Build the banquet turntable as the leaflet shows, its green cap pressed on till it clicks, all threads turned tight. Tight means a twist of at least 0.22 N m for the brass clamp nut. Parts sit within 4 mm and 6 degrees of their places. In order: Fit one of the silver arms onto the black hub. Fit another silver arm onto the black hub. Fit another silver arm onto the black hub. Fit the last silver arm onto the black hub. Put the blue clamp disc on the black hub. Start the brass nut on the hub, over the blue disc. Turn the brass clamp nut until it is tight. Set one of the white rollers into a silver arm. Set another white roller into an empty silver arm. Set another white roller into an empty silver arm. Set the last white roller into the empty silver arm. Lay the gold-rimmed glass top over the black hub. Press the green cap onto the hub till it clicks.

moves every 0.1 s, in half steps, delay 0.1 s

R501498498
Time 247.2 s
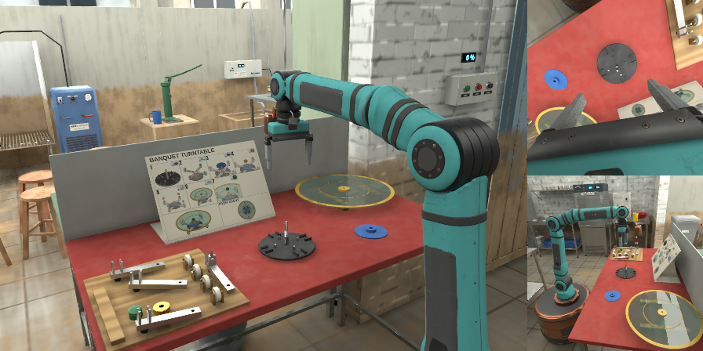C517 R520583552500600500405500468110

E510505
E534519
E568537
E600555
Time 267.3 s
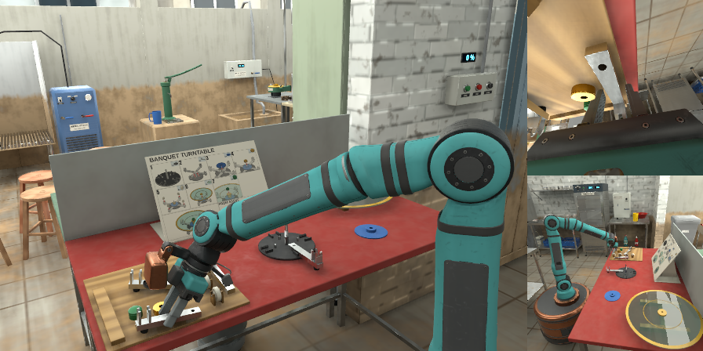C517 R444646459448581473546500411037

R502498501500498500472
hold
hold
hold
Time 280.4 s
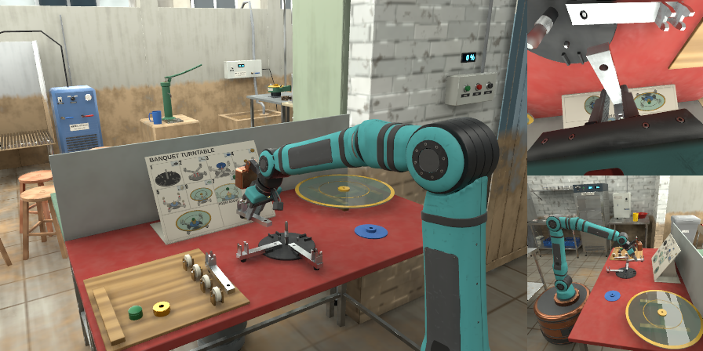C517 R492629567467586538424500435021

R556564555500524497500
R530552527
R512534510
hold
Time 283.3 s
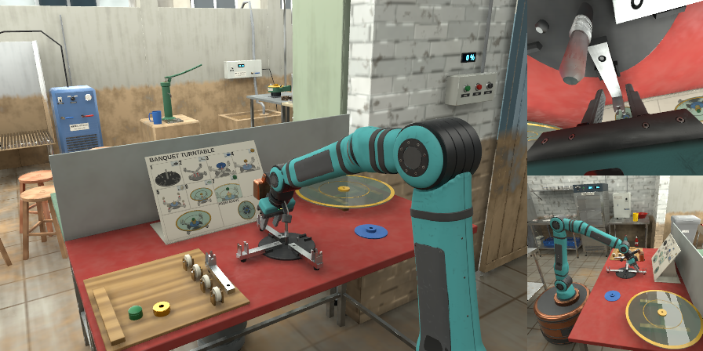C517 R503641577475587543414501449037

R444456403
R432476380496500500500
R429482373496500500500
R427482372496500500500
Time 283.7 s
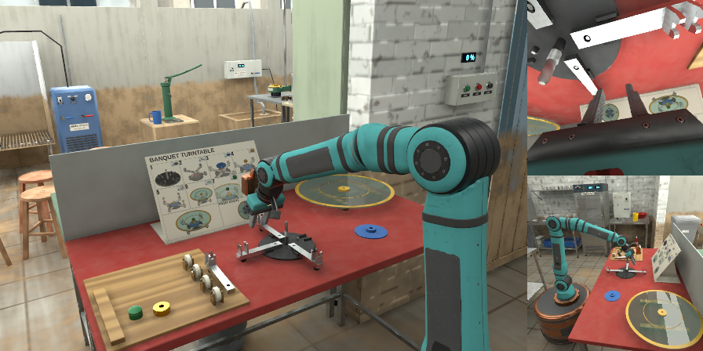C517 R493634561476588542414501449037

R427484372497500498500
R427482373497500498500
R427482373494500499500
R427482373
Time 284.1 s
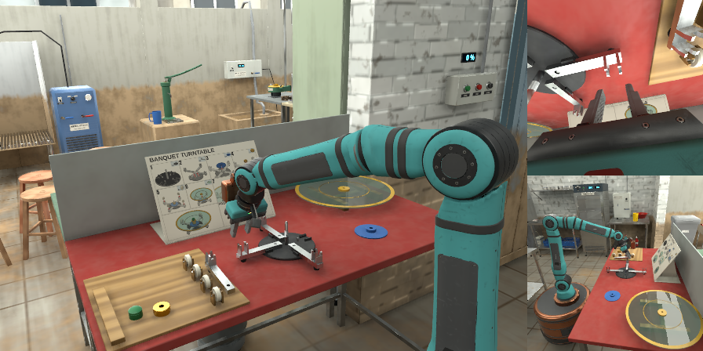C517 R481631539477589540414501449037

R430484375496500500500
R438492389496500500500
R449504409
R468512444
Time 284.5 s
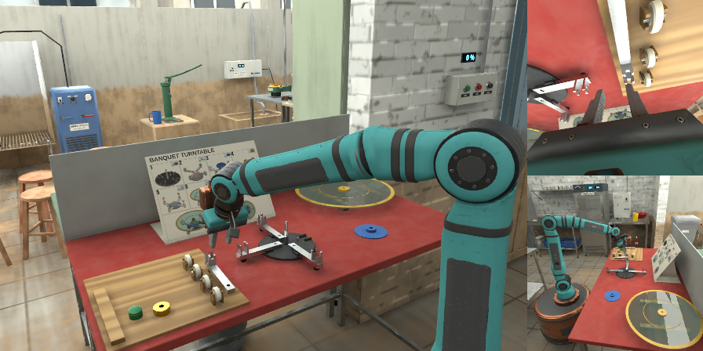C517 R469629518478590538414500449037

R486514473
R498508492
hold
hold
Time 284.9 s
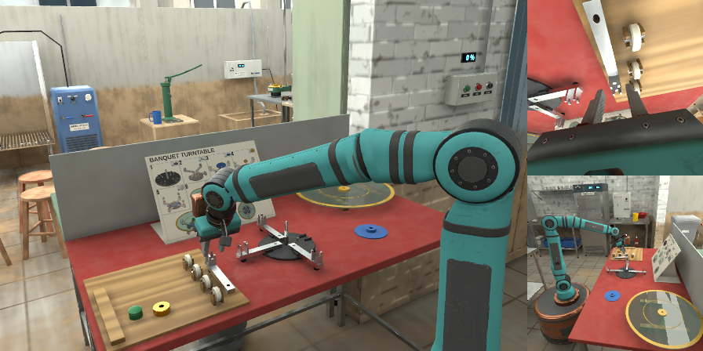C517 R465631513478590538414500449037

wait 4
R503514499
R504532498
R504556498
R504570498
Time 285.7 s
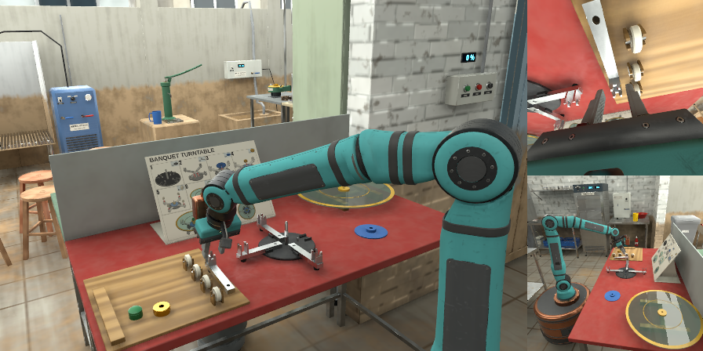C517 R465634513478590537414500449037

R501564498
R501546498
R503520499500500500500
hold
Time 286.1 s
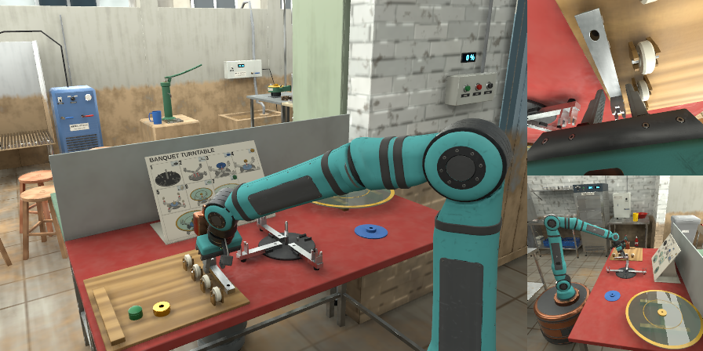C517 R465645513478590537414500449037

hold
R501498498500500500471
hold
hold
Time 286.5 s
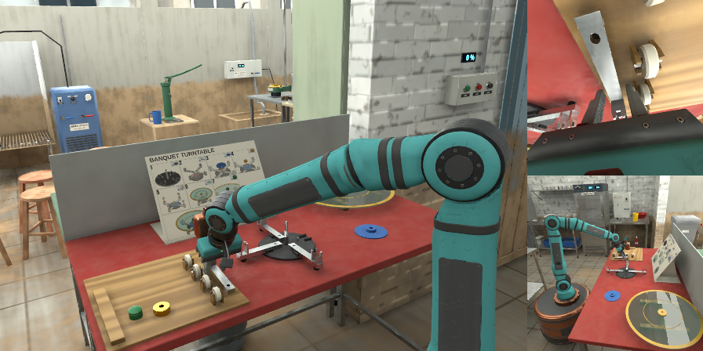C517 R466646513478590537414500449036

hold
R503496499
R503486499
R503474499
R503452499
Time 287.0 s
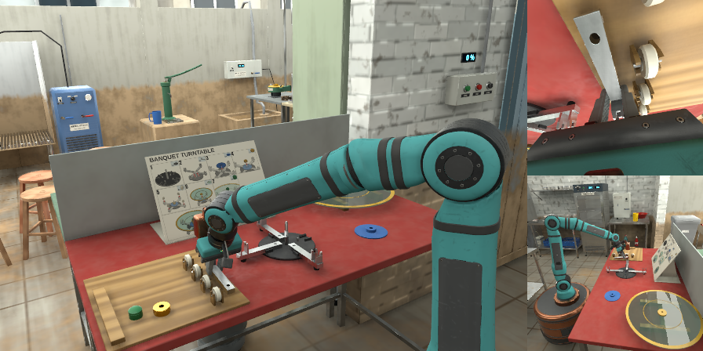C517 R465646513478590537414500449021

R503438499
R501436498
R502448497
R501468498
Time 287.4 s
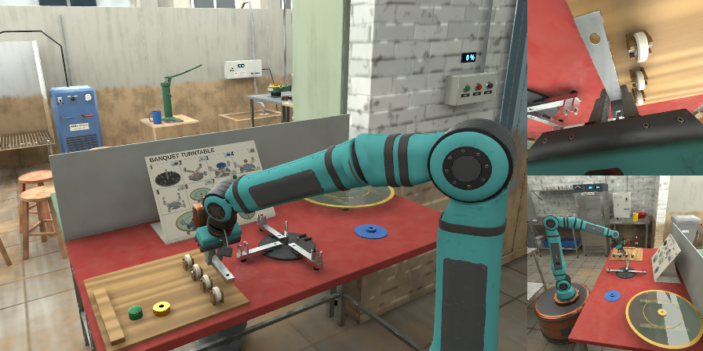C517 R466637513478590537414500449021

hold
hold
hold
hold
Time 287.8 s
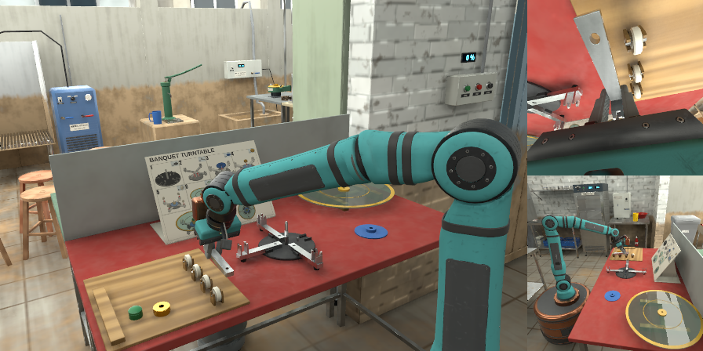C517 R465633513478590537414500449021

R520494498500506500500
R540492498498512499500
R577490499498526499500
R609486501498536499500
R637484504498548499500
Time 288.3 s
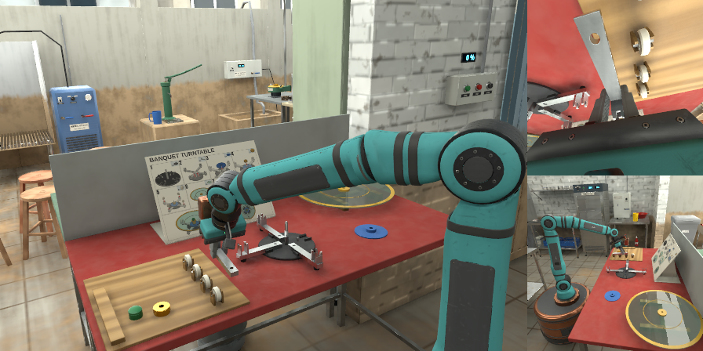C517 R471633513481590538411500455021

R650484510496554498500
R655486518496560499500
R656488528497562497500
R651488541496564497500
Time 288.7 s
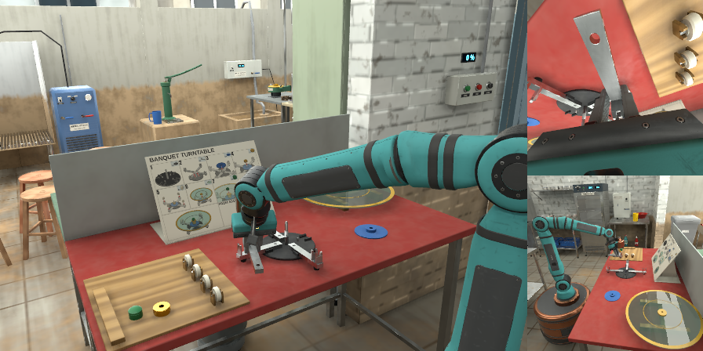C517 R496631515493591540401499484021

R647492556496566498500
R632496576496568498500
R621500593496570499500
R602504610498568500500
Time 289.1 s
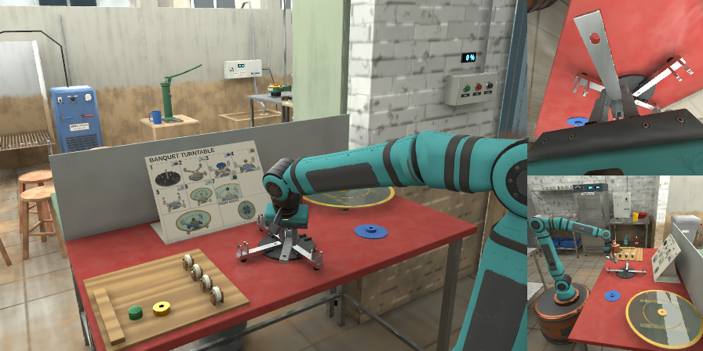C517 R521630524508592538403499523021

R588510620498566501500
R573514627498562501500
R563516633497560499500
R553518637498558501500
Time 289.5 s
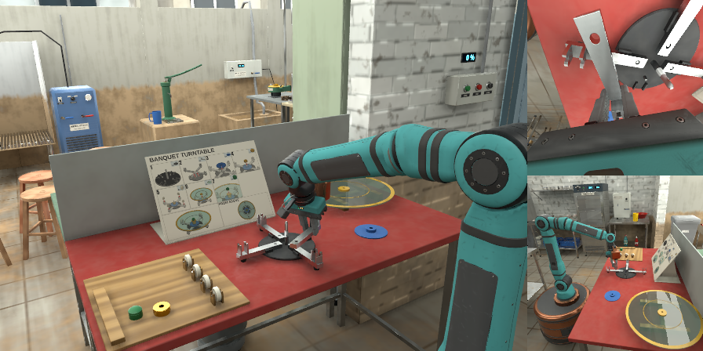C517 R537632544521593530419499559021

R544522635498554501500
R532536611499544501500
R520546580500530500500
R511542544500516500500
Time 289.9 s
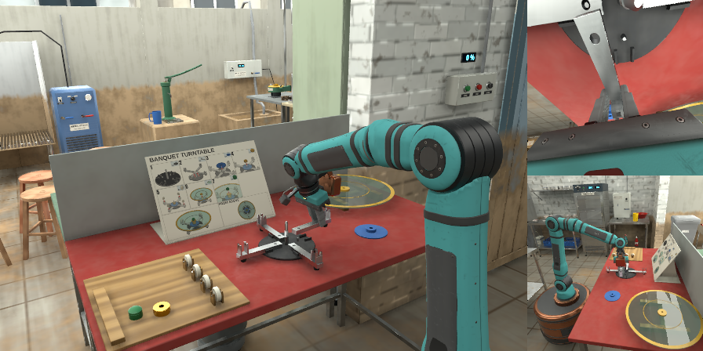C517 R545636566528594520443500582021

R505528518
R501512503502502501500
hold
hold
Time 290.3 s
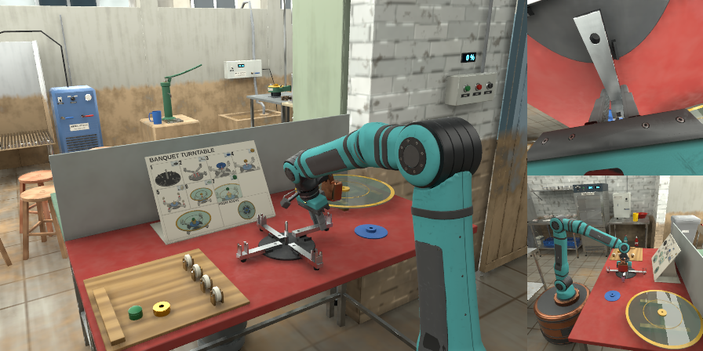C517 R546642572529594518449500586021

hold
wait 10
R498500499
R498504499
R498510499
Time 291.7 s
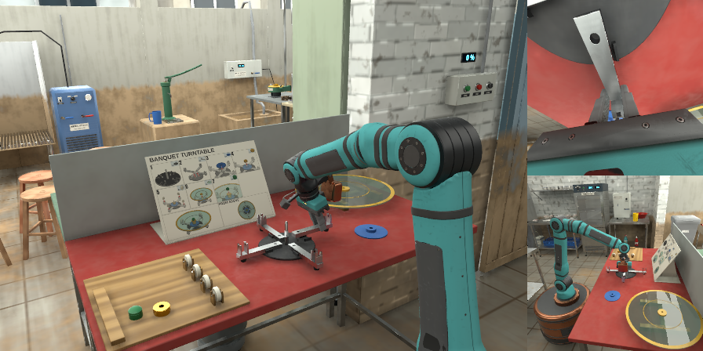C517 R546643572529594518449499586021

R498516499
R501518498
R501520498
R501512498
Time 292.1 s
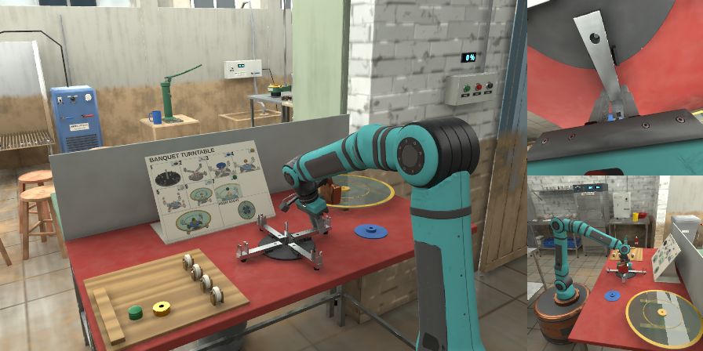C517 R546646572529594518449500586022

hold
hold
R501498498500500500516
hold
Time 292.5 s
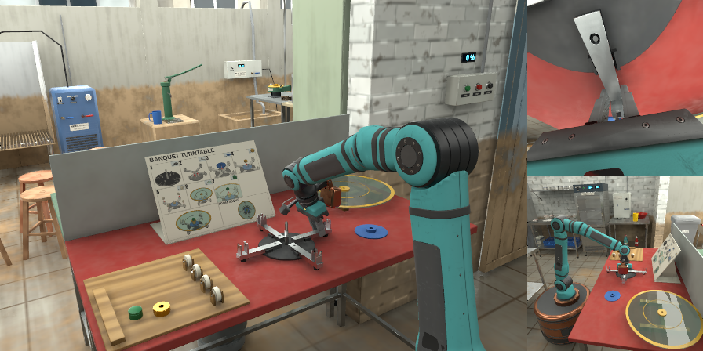C517 R546647572529594518449500586021

hold
hold
R501496498
R501482498
R503462499
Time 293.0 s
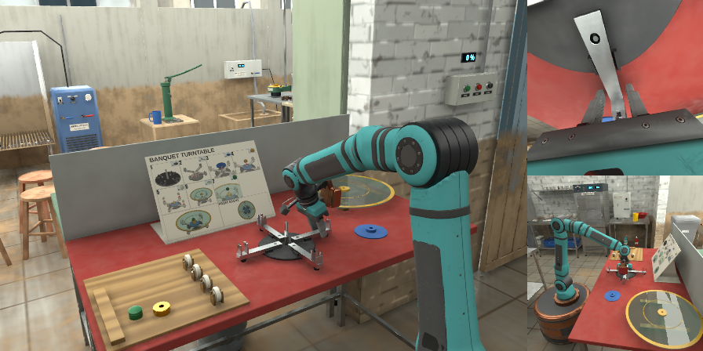C517 R546647572530594518449500586037

R513430501501496498500
R529406506504488493513
R565396511511474486500
R599400520517462480500
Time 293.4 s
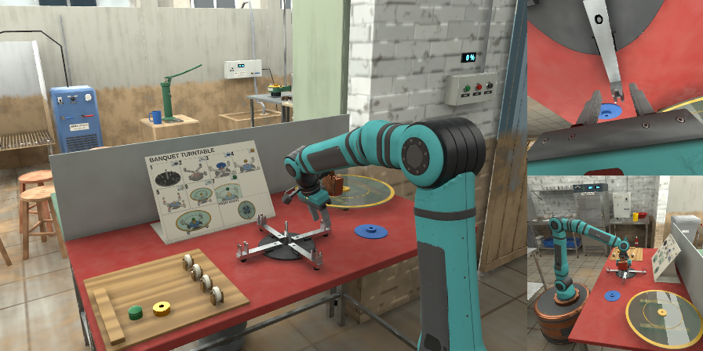C517 R549636573531593520445500584050

R628426525523452474500
R642456530527446473500
R644500532530444473500
R636536530531446477500
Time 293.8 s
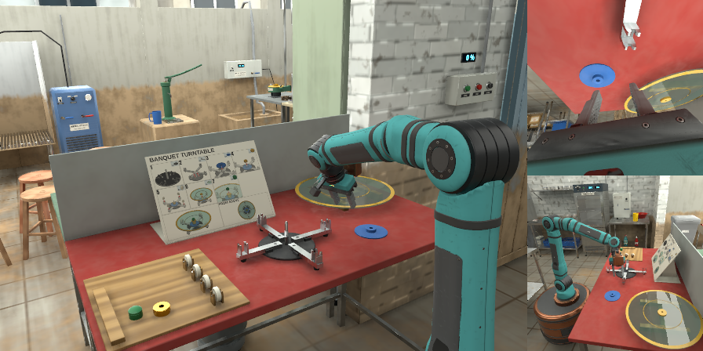C517 R570624578535584542424499565050

R611564523527454482500
R584572515520464487500
R548560508514478492500
R523538502
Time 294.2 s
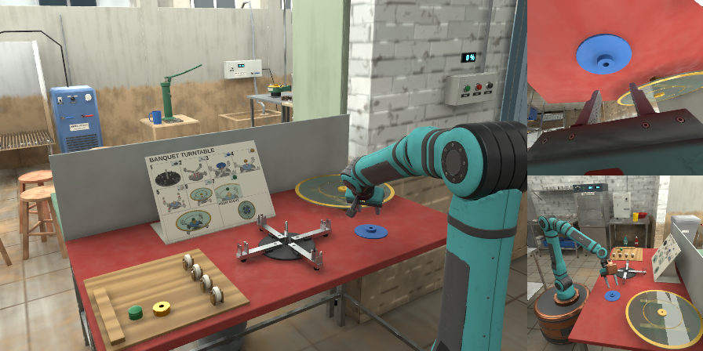C517 R589634582529573561409500542050

R506518499
hold
hold
hold
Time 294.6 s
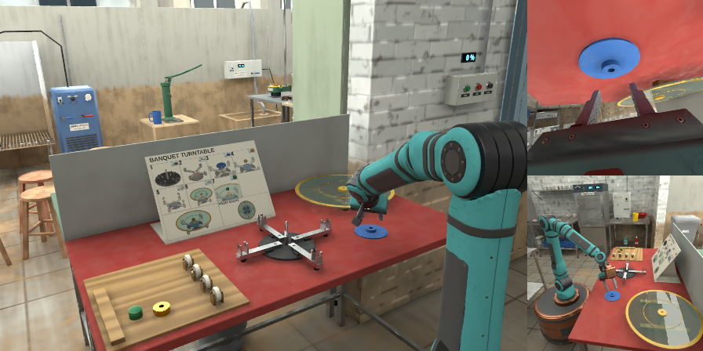C517 R591638582528572564408500540050

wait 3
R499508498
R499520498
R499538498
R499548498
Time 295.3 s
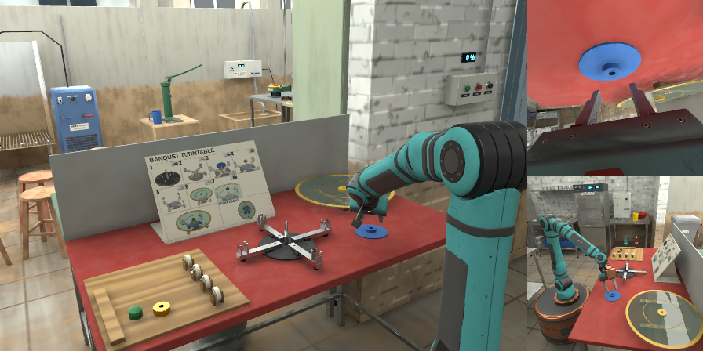C517 R591640582528572564408500540050

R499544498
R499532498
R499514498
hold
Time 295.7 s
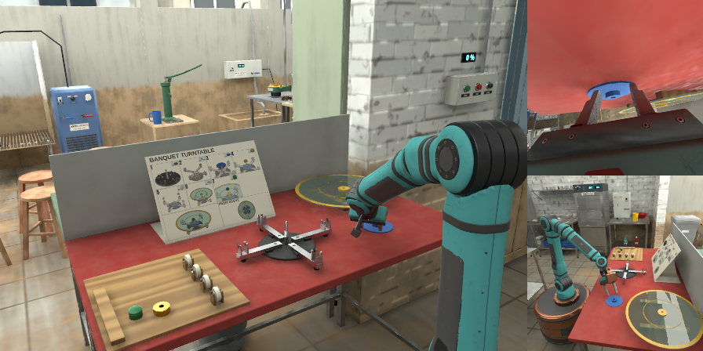C517 R590648582528572564408500540050

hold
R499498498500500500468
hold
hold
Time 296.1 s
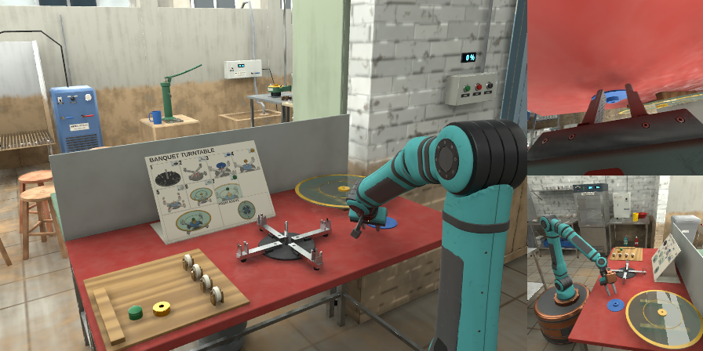C517 R590648582528572564408500540025

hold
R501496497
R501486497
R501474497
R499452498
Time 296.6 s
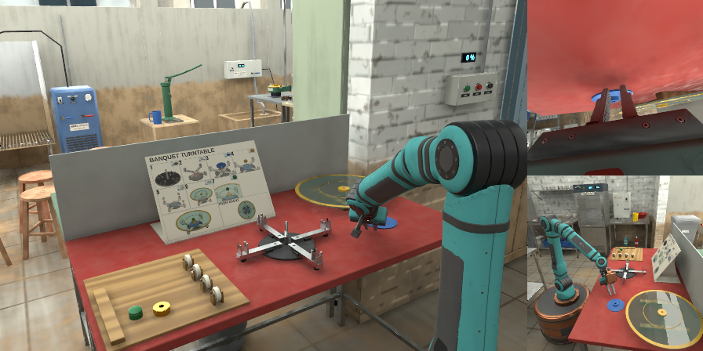C517 R590647582528572564408500540018

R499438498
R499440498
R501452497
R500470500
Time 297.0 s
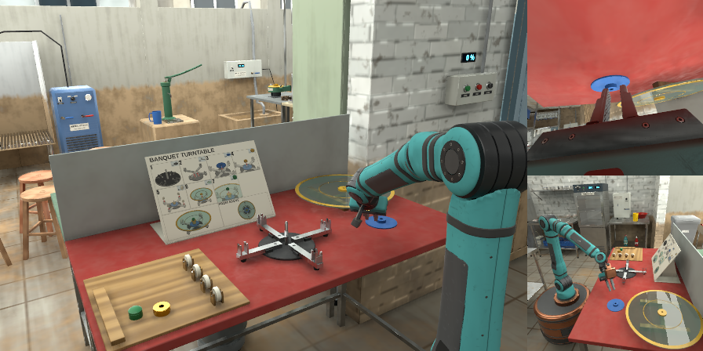C517 R590638582528572564408500540018

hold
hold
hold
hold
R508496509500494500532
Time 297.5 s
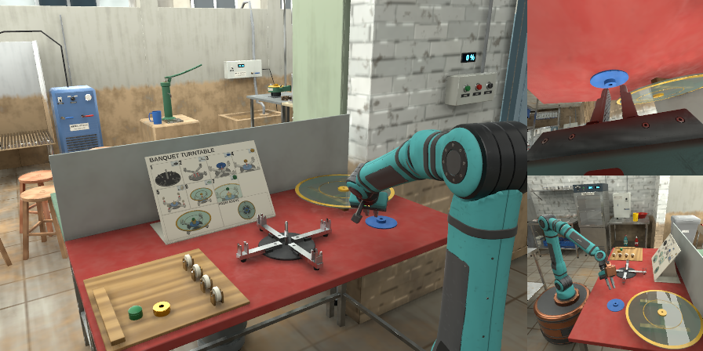C517 R590635582528572564408500540018

R518496523500486500500
R531494543500474500500
R540494557500466500500
R547494566500462500500
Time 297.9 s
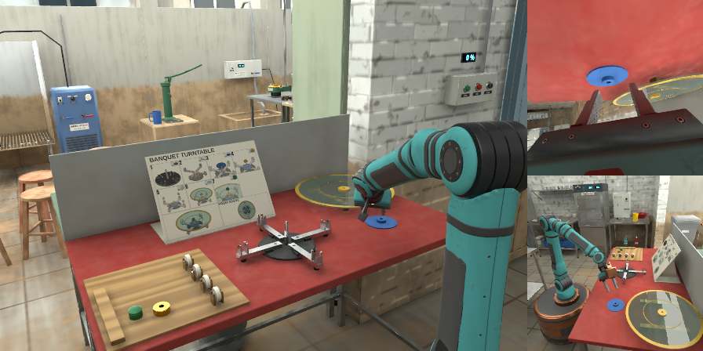C517 R594635587521572566405500531050

R546500566500464500500
R545506562502466500500
R534510545502474500500
R519512524502484500500
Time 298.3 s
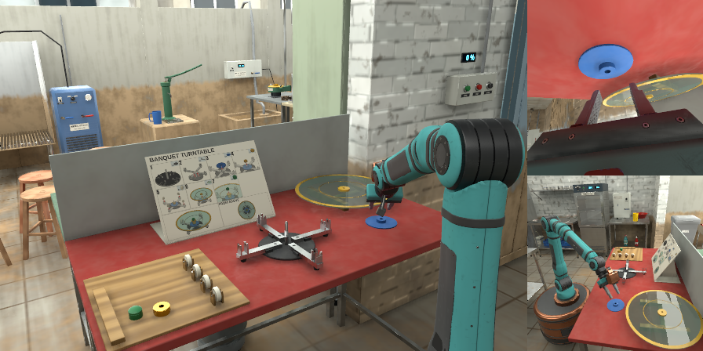C517 R602636599507572569400500510050

R504508506
R500504498
hold
hold
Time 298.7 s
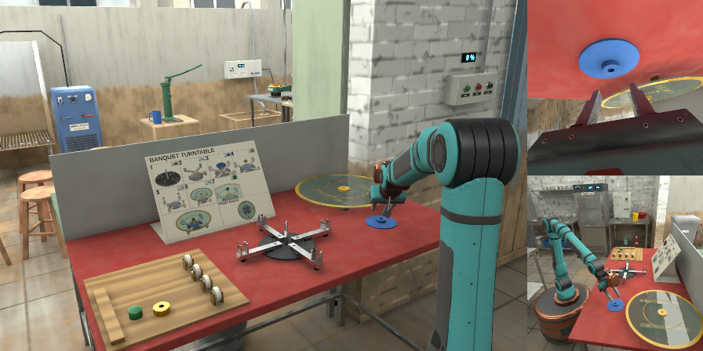C517 R603638601503572569400500505050

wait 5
R498496498
hold
hold
hold
R498508498
R498522498
R500540498
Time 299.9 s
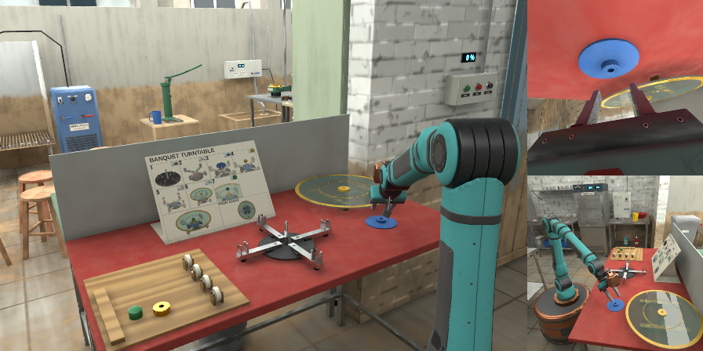C517 R603638601503572569400500505050

R500548498
R500542498
R500530498
R500516498
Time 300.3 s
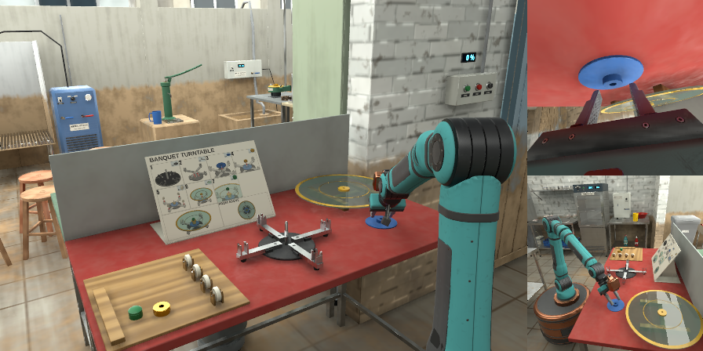C517 R603646601503572569400500505050

R500504498
hold
R500496498500500500468
hold
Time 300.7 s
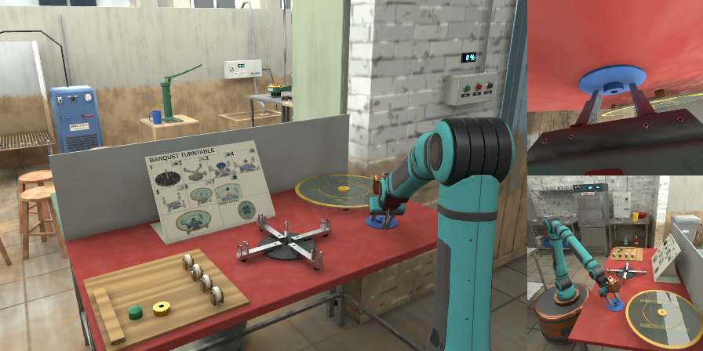C517 R603648601503572569400500505050

hold
hold
R498496498
R498486498
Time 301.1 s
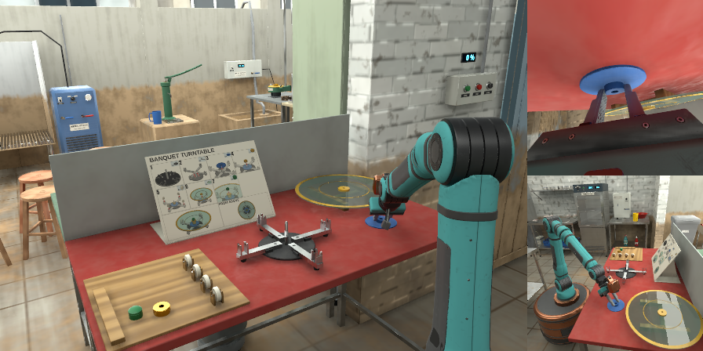C517 R603648601503572569400500505032

R498472498
R500452498
R500438496
R500438496
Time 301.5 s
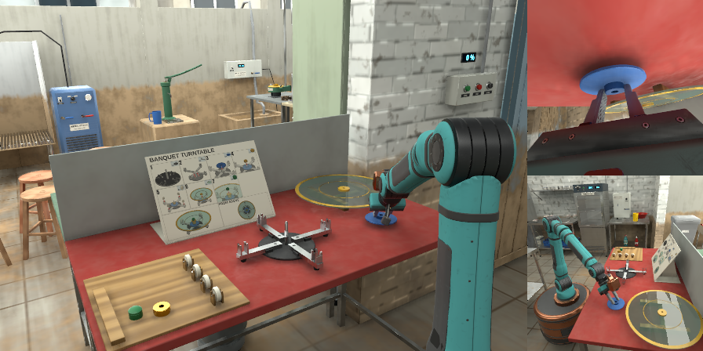C517 R603643601503572569400500505032

R500448498
R500468498
hold
hold
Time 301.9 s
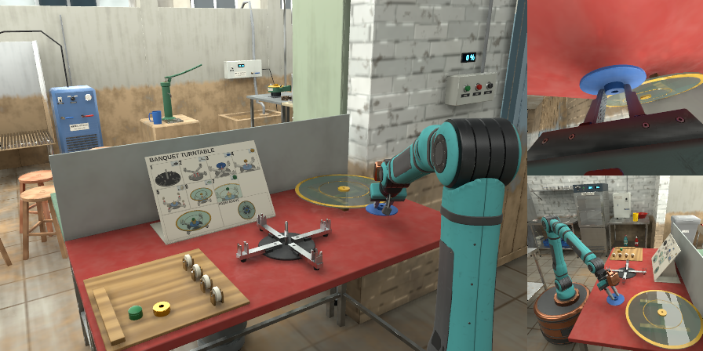C517 R603636601503572569400500505032

hold
R484494491500498500500
R463490480500496500500
R428484461502492500500
R400478446502488500500
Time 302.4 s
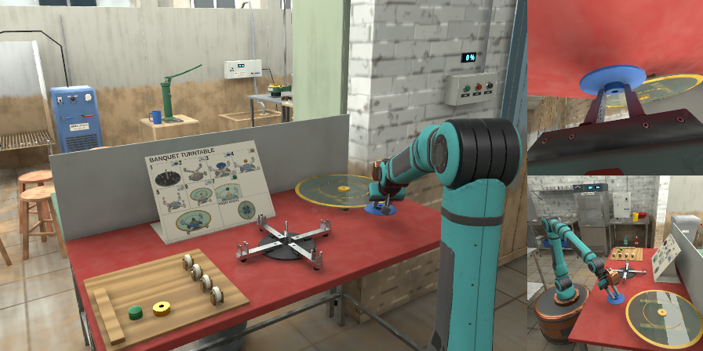C517 R601635600503572569400500504032

R374474434500486500500
R363470429500484500500
R357472426500482500500
R356472425500482502500
